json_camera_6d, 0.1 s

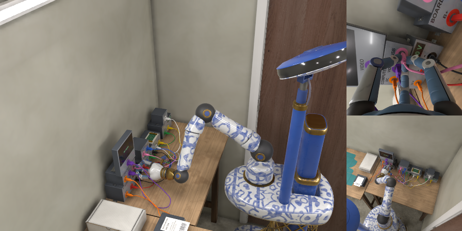R -181 277 1869, -87 -6 49, 10 95 29, 4, tips 0 -14 146, 6 6 144, -6 6 144. Base. Camera 2189, -4 -84 -54
{"arm": {"position": [-0.181, 0.277, 1.869], "rotation": [0.480, -0.299, 0.824, 0.097, 0.952, 0.289], "gripper": 0.004, "thumb": [0.000, -0.014, 0.146], "index": [0.006, 0.006, 0.144], "middle": [-0.006, 0.006, 0.144]}, "base": [0.000, 0.000, 0.000]}

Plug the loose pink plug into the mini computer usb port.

{"arm": {"position": [-0.185, 0.278, 1.872], "rotation": [0.482, -0.297, 0.825, 0.083, 0.952, 0.294], "gripper": 0.017, "thumb": [0.000, 0.011, 0.131], "index": [-0.017, -0.010, 0.124], "middle": [0.017, -0.010, 0.124]}, "base": [0.000, 0.000, 0.000]}
